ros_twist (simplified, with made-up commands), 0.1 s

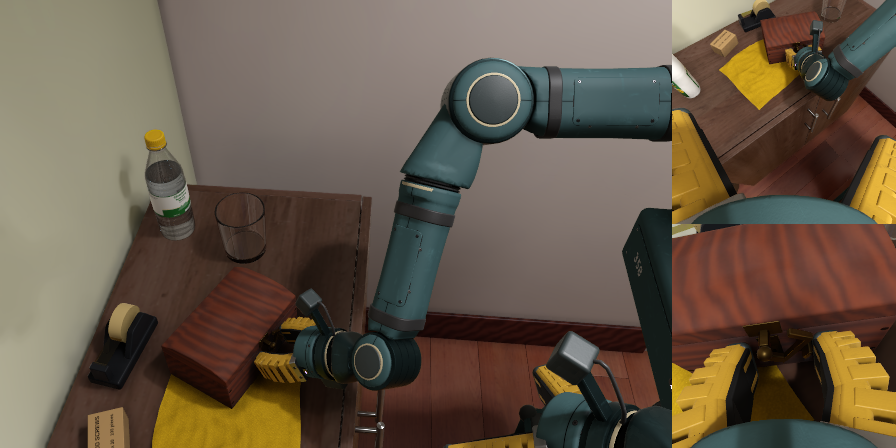R 673 -6 829, 79 -34 -51, -40 -92 -2, 41. L 424 229 1120, 66 -46 -60, -66 -74 -15, 87. Camera 527 502 1628, 8 -69 -72, -99 -12 0

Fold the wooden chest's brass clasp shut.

right_twist: {linear: {x: 0.010, y: 0.022, z: 0.026}, angular: {x: -0.06, y: -0.17, z: 0.00}}
right_gripper: {position: 0.039}
left_twist: {linear: {x: 0.000, y: 0.000, z: 0.000}, angular: {x: 0.00, y: 0.00, z: 0.00}}
left_gripper: {position: 0.087}
